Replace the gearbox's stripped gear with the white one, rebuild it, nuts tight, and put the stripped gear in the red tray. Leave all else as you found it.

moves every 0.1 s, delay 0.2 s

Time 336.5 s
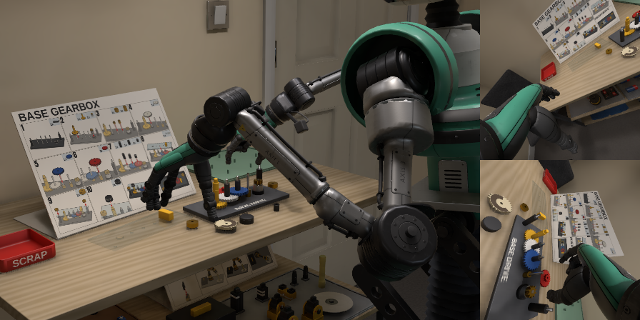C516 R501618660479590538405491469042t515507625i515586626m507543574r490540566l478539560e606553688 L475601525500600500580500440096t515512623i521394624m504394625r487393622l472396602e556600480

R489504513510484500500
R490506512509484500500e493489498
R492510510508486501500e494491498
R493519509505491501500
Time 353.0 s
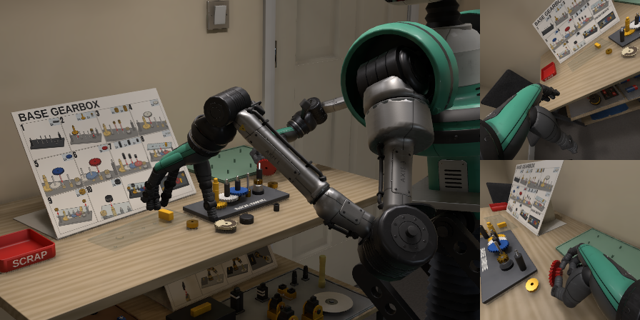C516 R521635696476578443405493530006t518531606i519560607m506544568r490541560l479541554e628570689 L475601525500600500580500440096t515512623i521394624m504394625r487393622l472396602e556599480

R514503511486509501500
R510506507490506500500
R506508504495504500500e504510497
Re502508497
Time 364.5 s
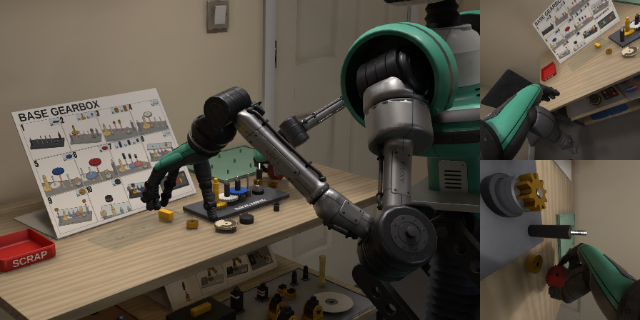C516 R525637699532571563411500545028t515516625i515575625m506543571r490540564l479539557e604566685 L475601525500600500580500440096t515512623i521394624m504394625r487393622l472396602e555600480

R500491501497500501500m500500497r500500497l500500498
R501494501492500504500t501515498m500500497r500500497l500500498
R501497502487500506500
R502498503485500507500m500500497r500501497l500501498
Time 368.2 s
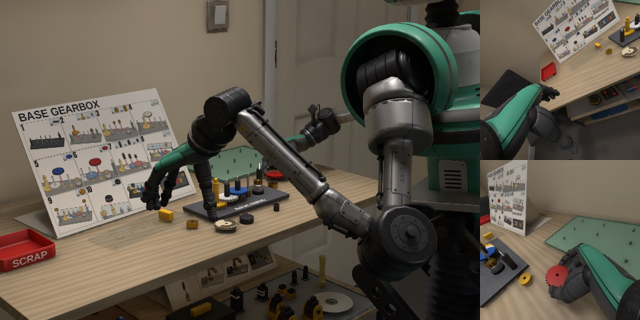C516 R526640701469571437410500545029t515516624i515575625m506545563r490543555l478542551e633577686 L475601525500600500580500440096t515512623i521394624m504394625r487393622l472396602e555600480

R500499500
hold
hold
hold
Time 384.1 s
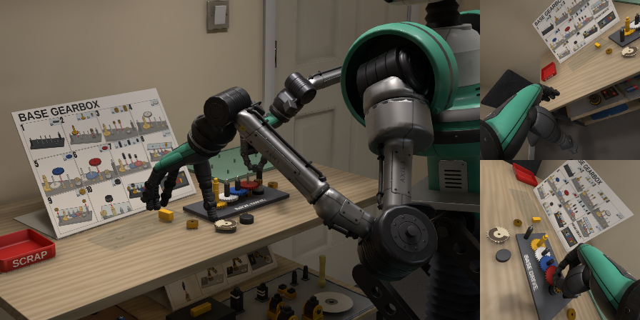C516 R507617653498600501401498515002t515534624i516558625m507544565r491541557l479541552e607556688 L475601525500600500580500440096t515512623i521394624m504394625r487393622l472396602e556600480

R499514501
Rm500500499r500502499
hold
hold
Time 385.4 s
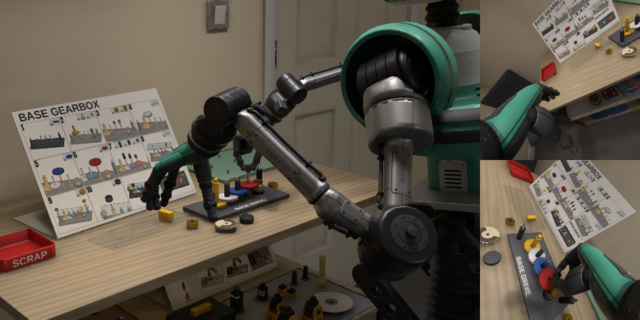C516 R505620654500600500401500515002t515534624i516558625m507545563r490543556l478542551e605557687 L475601525500600500580500440096t515512623i521394624m504394625r487393622l472396602e556600480

R500503500e498498500
R500503500
R500503501
R500500500
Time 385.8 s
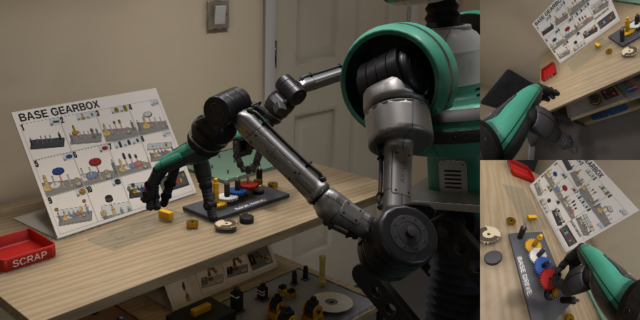C516 R505622654500600499401500515002t515534624i516558625m507545563r490543556l478542551e604557687 L475601525500600500580500440096t515512623i521394624m504394625r487393622l472396602e555600480

hold
hold
hold
hold
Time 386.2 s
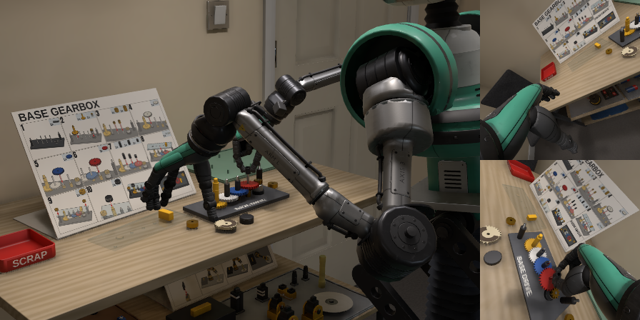C516 R505622654500600499401500515002t515534624i516558625m507545563r490543556l478542551e604557687 L475601525500600500580500440096t515512623i521394624m504394625r487393622l472396602e555600480

hold
hold
R501500501
hold
R501502501
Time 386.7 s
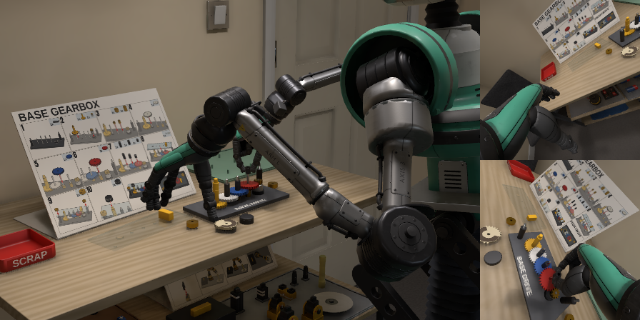C516 R505622654500600499401500515002t515534624i516558625m507545563r490543556l478542551e604557687 L475601525500600500580500440096t515512623i521394624m504394625r487393622l472396602e555600480

R500504500
R500505500
hold
Rt503512497
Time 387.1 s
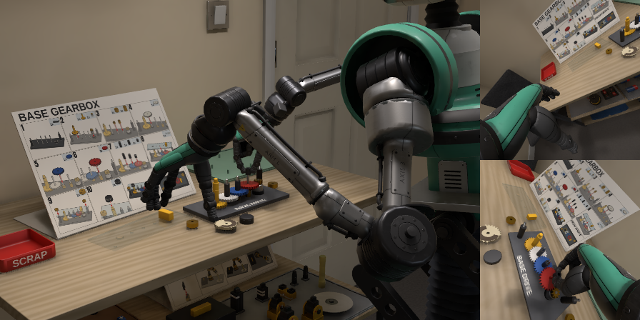C516 R505623654500600499401501515002t515534624i516558625m507545563r490543556l478542551e604558687 L475601525500600500580500440096t515512623i521394624m504394625r487393622l472396602e555600480

R500500500
hold
hold
R500506500
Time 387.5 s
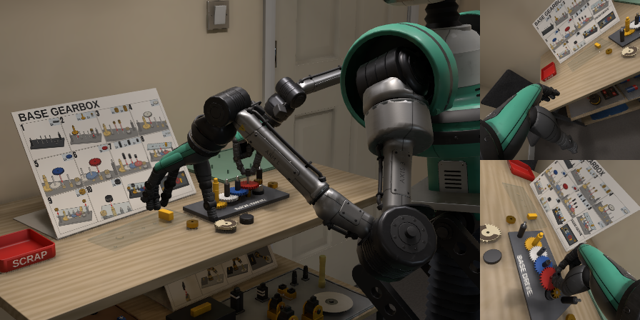C516 R505623654500600499401500515002t516534624i516558625m507545563r490543556l478542551e604558687 L475601525500600500580500440096t515512623i521394624m504394625r487393622l472396602e555600480

R500512500
R501514499
R501511499t501509497i501491497
Rt500503499i500497499
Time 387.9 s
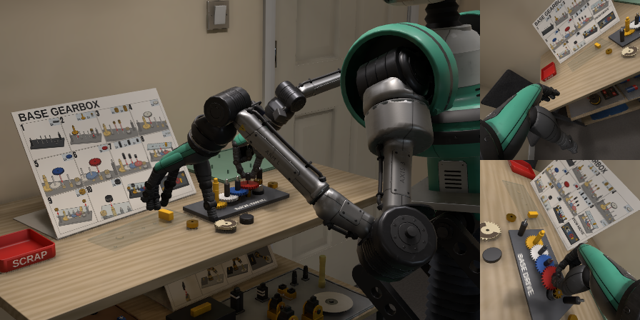C516 R505627654501600499401501515002t516534624i516558625m507545563r490543556l478542551e604560687 L475601525500600500580500440096t515512623i521394624m504394625r487393622l472396602e555600480

Rt500499500i500501500
R500500500t500498500i500501500
Rt501498500i500501500
Rt501497500i500502500
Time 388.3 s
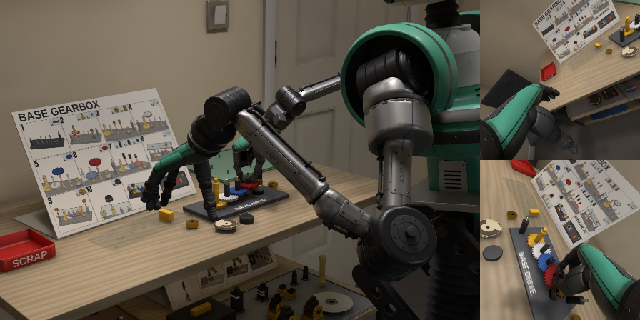C516 R505629654500600499401500515005t516532624i516560626m507545563r490543556l478542551e604561686 L475601525500600500580500440096t515512623i521394624m504394625r487393622l472396602e555600480

Rt500495500i499506500m500500502r500499501l500499501
Rt499497500r500499502l500499504
Rt499498500m500499507r500498506l500499503
Ri500501500m500499504r500499504l501499505
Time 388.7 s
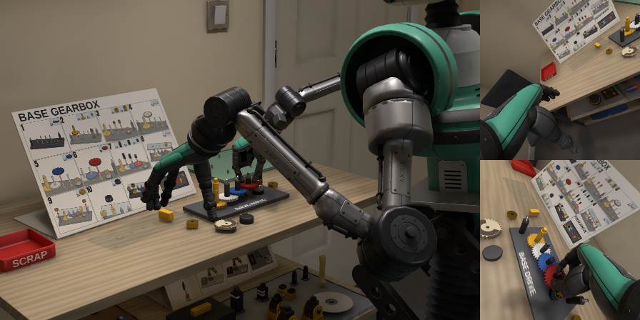C516 R505629654500600499401501515011t516528624i515564626m507545564r490542557l478541552e604561686 L475601525500600500580500440096t515512623i521394624m504394625r487393622l472396602e555600480

R500498500m500499507r500497504l501499504
R500492500m500500505r500498503l501499504
R500485500m500500505r500499503
R500482500r500500502
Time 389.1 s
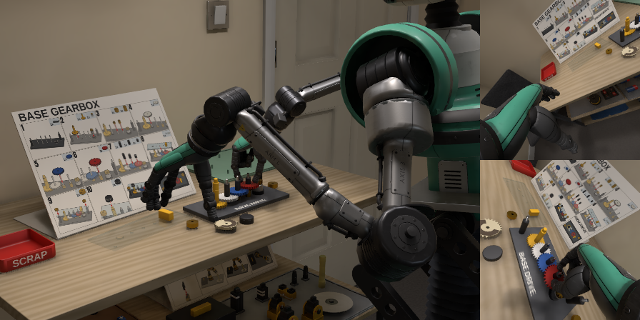C516 R505627654500600499401501515011t515528624i515566626m507543571r490539562l479539558e604560687 L475601525500600500580500440096t515512623i521394624m504394625r487393622l472396602e555600480

R501483500l500500501
R501490500r500501502
R500496500
hold
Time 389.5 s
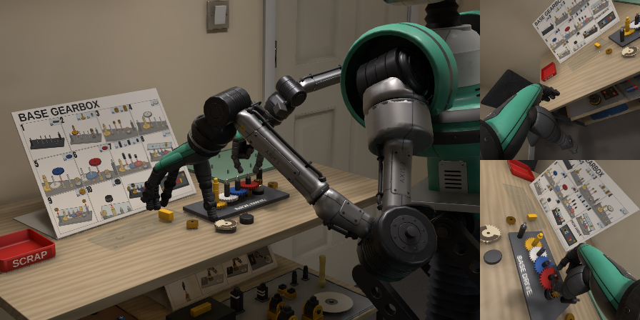C516 R505621654500600499401500515012t515528624i515566626m507544574r490539565l479539559e605558687 L475601525500600500580500440096t515512623i521394624m504394625r487393622l472396602e555600480

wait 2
Rt500496501i500506501m499500505r500500501
Rt499484502i500519502m498505523r500498512l501499504
Rt499470501i501531501m497527544r498508538l501500525
Rt500465498i503530498m499552545r497539554l497523546
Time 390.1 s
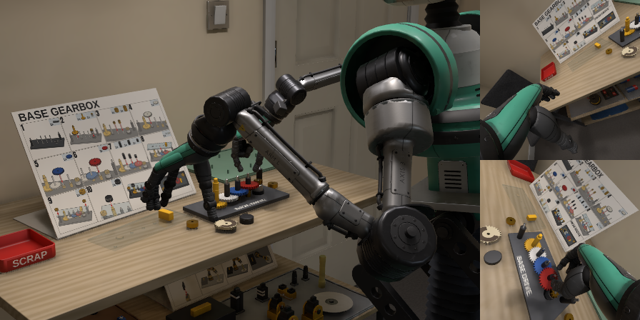C516 R505621654500600499401500515019t515524625i515573627m505543581r490539569l479539560e605558687 L475601525500600500580500440096t515512623i521394624m504394625r487393622l472396602e555600480

Rt501474496i503522496m501552528r495565542l492558540
Rm499538508r498551520l492560520
Ri503506499m500519500r501528501l495541498
Rr502513498l500518493
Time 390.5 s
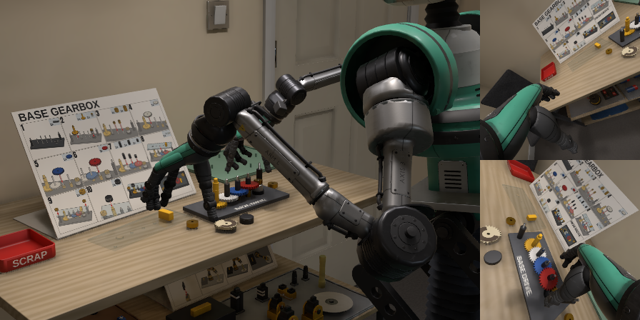C516 R505621654500600499401501515093t515490624i518602625m505594626r486586624l474575610e605558687 L475601525500600500580500440096t515512623i521394624m504394625r487393622l472396602e555600480

Rr501509498l501507496
hold
R500498500t500508502i500494502m500498500r500499499l500500501
R497490498500501500500t500514502i500487502m500492500r500493500l500496503
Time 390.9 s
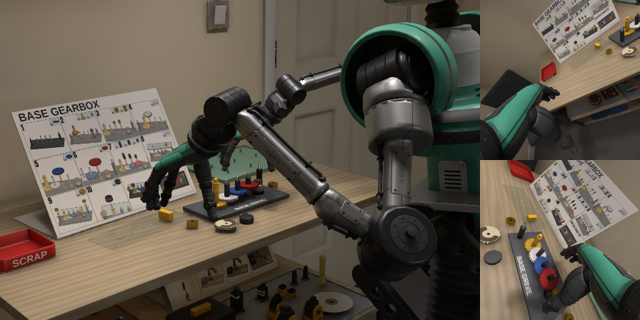C516 R505621654500600499401500515096t515488623i521606624m504606625r488606622l472603603e605558687 L475601525500600500580500440096t515512623i521394624m504394625r487393622l472396602e555600480

R493481495499502501500t500517501i500484501m500488500r500488500l500492504
R482483487497507502500t500513500m500488500r500488500l500492504e482494493
R471490480495513502500t499511500i500491500m500488500r500489500l500493503
R464496476495517503500i500489500m500488500r500488500l500493503
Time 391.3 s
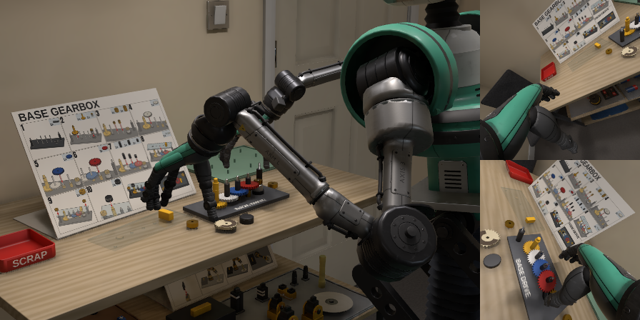C516 R503616653499600498402500517076t516503625i521591626m504597625r488597622l472598606e602556686 L475601525500600500580500440096t515512623i521394624m504394625r487393622l472396602e555600480

R462498474495518503500t500508500i500495500m500488500r500488500l500492502
R462499474494518504500i500496500m500495500r500495500l500491501
R462499473494518504500i500498500m500495500r500495500l500494500e463506469
R462500474494518504500i500496500m499500500l500495500e464504466
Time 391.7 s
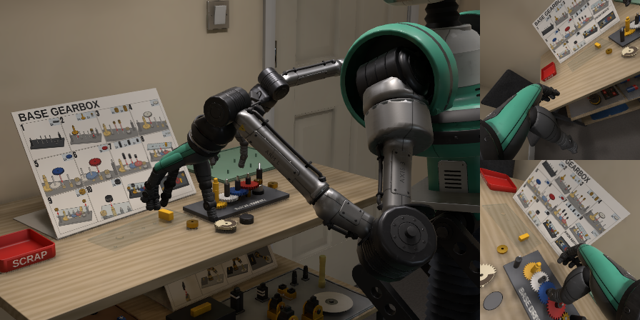C516 R488615643495599491408499540054t515513624i521581626m504583625r488583622l472588609e586559677 L475601525500600500580500440096t515512623i521394624m504394625r487393622l472396602e555600480

R461499473495517504500t500499500i500499500m500498500r500498500l500498500
R462500474495517504500t500502500i500499500r500499500l500498500
R464501475495517504500t499500500m500498500
R469508479495516504500
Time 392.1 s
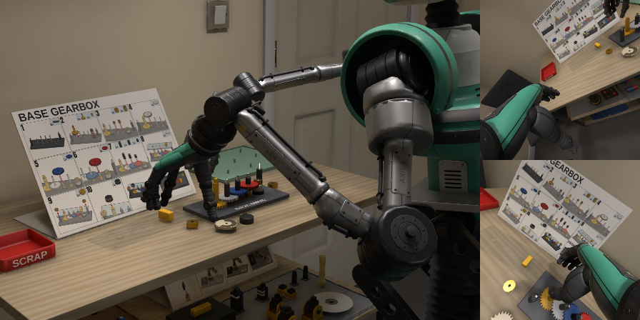C516 R471615632487598485421499561050t515514624i521579626m504581626r488580622l472582609e572561661 L475601525500600500580500440096t515512623i521394624m504394625r487393622l472396602e555600480

R475515482496513503500t500499500
R484525488498508502500
R490531493e494511477
R496532498500501501500e498511485
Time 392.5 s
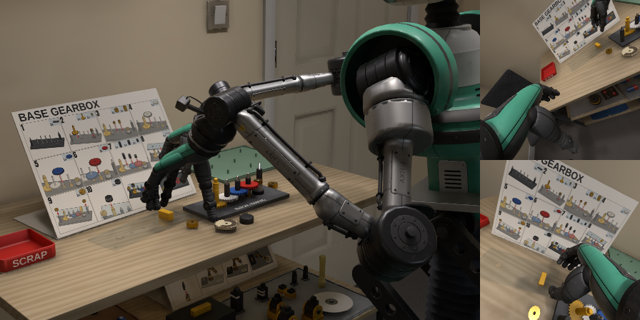C516 R459619623480596482435500576049t515515624i521579626m504579626r488580622l472581609e564565645 L475601525500600500580500440096t515512623i521394624m504394625r487393622l472396602e555600480

R499528500e500510489
R500517501
hold
hold
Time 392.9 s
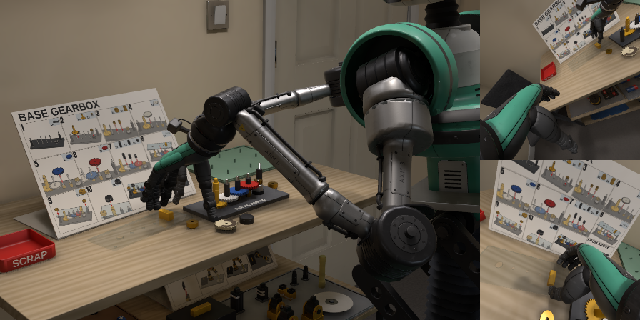C516 R457631623479596482436500577049t515515624i521579626m504579626r488580622l472581609e563569640 L475601525500600500580500440096t515512623i521394624m504394625r487393622l472396602e556600480

hold
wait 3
R500500501
hold
hold
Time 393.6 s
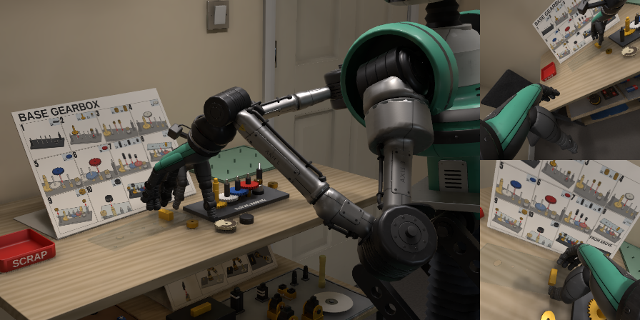C516 R457632623478596482436500577049t515515624i521579626m504579626r488580622l472581609e563569640 L475601525500600500580500440096t515512623i521394624m504394625r487393622l472396602e556600480

hold
R501506499500499500500
R501514499
R501517499
R500515500
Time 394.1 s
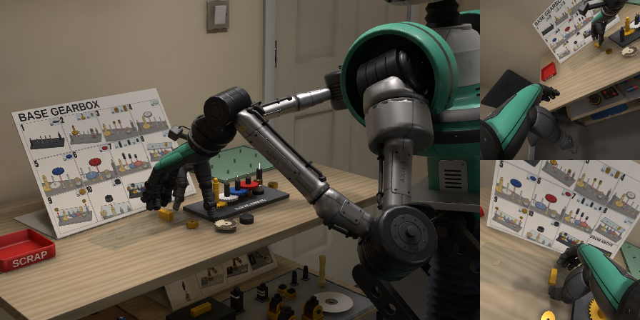C516 R457634623479596482436500577049t515515624i521579626m504579626r488580622l472581609e563570639 L475601525500600500580500440096t515512623i521394624m504394625r487393622l472396602e556600480

R500509500
hold
R500500500500499500500
Rt500503500i500497500m500497500r500497500l500496500
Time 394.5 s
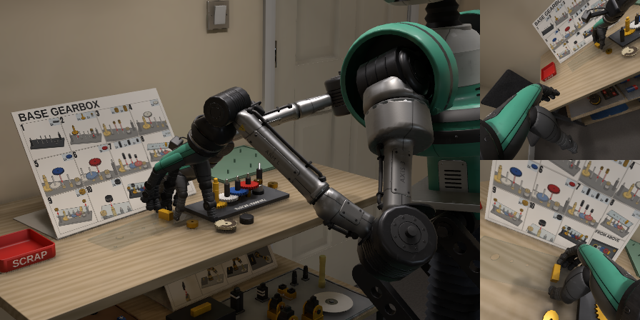C516 R457638623479596482436500577049t515515624i521579626m504579626r488580622l472581609e563572637 L475601525500600500580500440096t515512623i521394624m504394625r487393622l472396602e556600480

Rt500505500i500494500m500495500r500495500l500494500
Rm500495500r500495500l500494500
Rt500504500m500496500r500495500
Rt500502500m500500499r500494500l500495500
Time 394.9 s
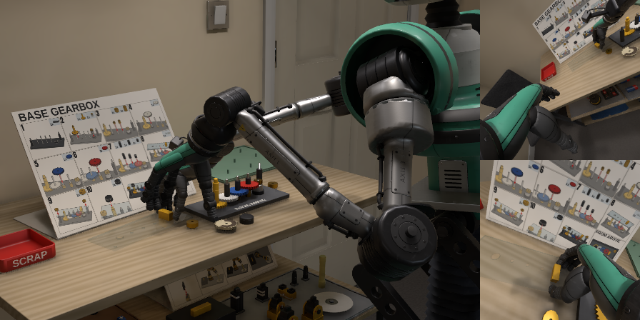C516 R457639623479596482435500576040t515519624i521574626m504574625r488575622l472576609e563572637 L475601525500600500580500440096t515512623i521394624m504394625r487393622l472396602e556600480

Rt500506499i500496499m500499499
Rt500508499i500495499
Rt501514497i500491498m500495499r500497500l501497500
Rt501513497i500491498
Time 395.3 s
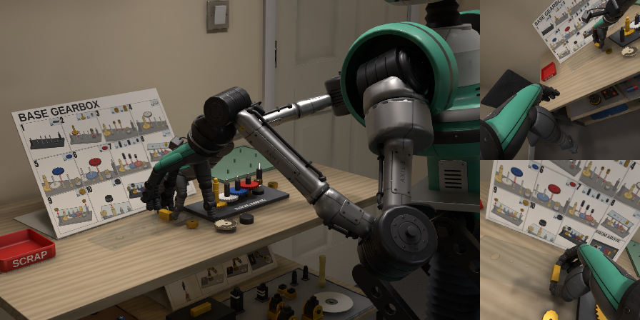C516 R457639623479596482435500576034t515523624i521572625m504573625r488570622l472571609e563572637 L475601525500600500580500440096t515512623i521394624m504394625r487393622l472396602e556600480

Rr500497500
Rt501512497i500489498m500497500r500497500l500497500
R501498500498500502500t501513497
R501495500497500503500m500498500
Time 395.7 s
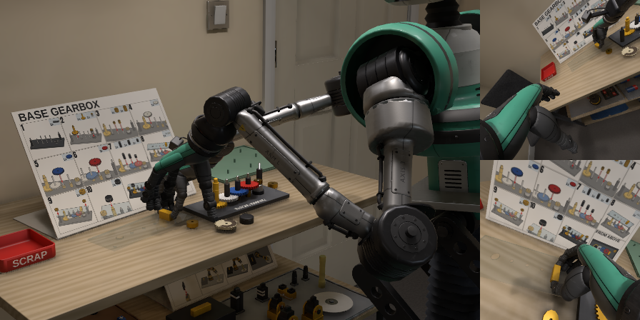C516 R457639623479596482435500576030t515525623i521571625m504569624r488567622l473569609e563572637 L475601525500600500580500440096t515512623i521394624m504394625r487393622l472396602e556600480

R501485501i499487497m500498500l500499500
R500472501499500501500
R500456500t502514497r499499500l500499500e499481517
R502447501e499476519
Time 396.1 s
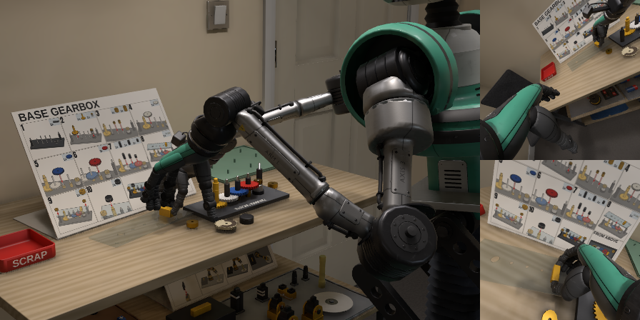C516 R458633623476595480435500576028t515526624i521571625m504566624r488566621l472567609e564571642 L475601525500600500580500440096t515512623i521394624m504394625r487393622l472396602e556600480

R511447507500501500500e505477527
R522453514500502500500e513481536
R535470523500503500500e522489545
R544486529499503500500e531496548
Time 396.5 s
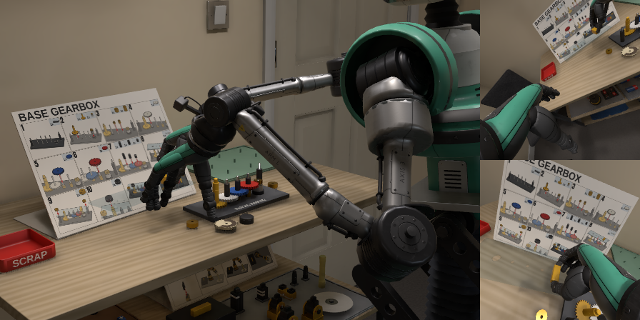C516 R463611626475595481437499577028t515526624i521571625m504566624r487565621l472566609e567562653 L475601525501600500580500440096t515512623i521394624m504394625r487393622l472396602e555600480

R549497533499504500500e537500547
R550498533499504500500e540500543
R551500532500504499500e542501539
R550499532500504499500e544500535
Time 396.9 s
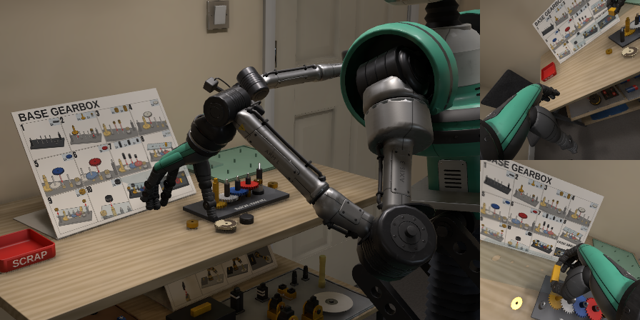C516 R481609637473595482441499580028t515526624i521571625m504566624r487565621l472566609e581561672 L475601525500600500580500440096t515512623i521394624m504394625r487393622l472396602e556600480

R550499532500503500500e547498531
R550500532499504500500e549498528
R549502532499504499500e550498523
R545506529500504499500e547499518
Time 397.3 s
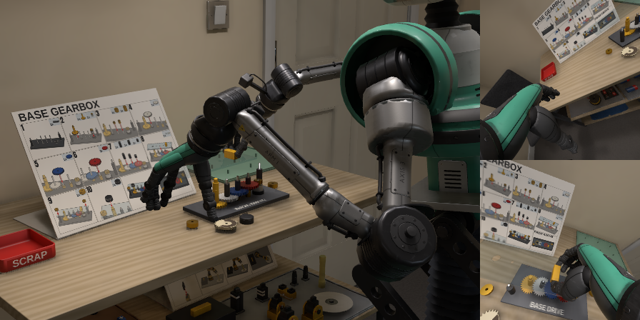C516 R501608650472594483445499584028t515526624i521571625m504566624r487565621l472566609e600560685 L475601525500600500580500440096t515512623i521394624m504394625r487393622l472396602e555600480

R530513519
R514522508
R503517502
hold
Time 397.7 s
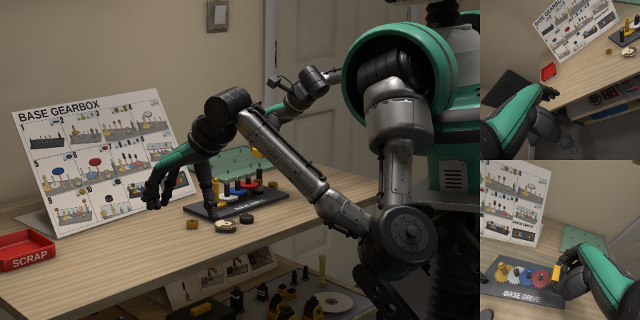C516 R514613658472595484448499585028t515526624i521571625m504566624r487565621l472566609e613561689 L475601525500600500580500440096t515512623i521394624m504394625r487393622l472396602e556600480

hold
R501499500499500500500
hold
hold
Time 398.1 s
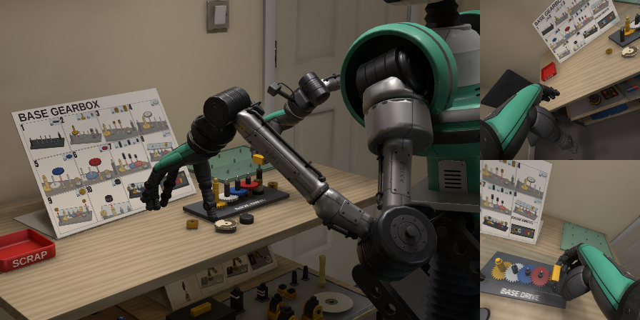C516 R514615658472595484448499585028t515526624i521571625m504566624r487565621l472566609e613562689 L475601525500600500580500440096t515512623i521394624m504394625r487393622l472396602e556600480

R499500501
R498502502501499500500
R498504501502499499500
R499505500502499498500
